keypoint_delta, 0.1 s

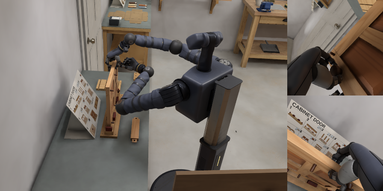R -156 908 1637, 0 100 0, -100 0 2, 18, tips 15 28 124, 24 61 125, 6 61 125, -10 43 56, -22 41 51. L -118 923 1710, -99 -11 5, -3 -18 -98, 13, tips 16 -28 124, 16 -66 125, 7 -45 62, -10 -42 56, -22 -42 50. Base. Camera 1268, 3 56 82, 100 -5 0

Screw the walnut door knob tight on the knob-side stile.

R500500500485500501514500500t501512497i499495498m500496499r500499500l500500500 L504498503500504503500501495t500501500i500499500m500500500r500501500l500500500 B500500500
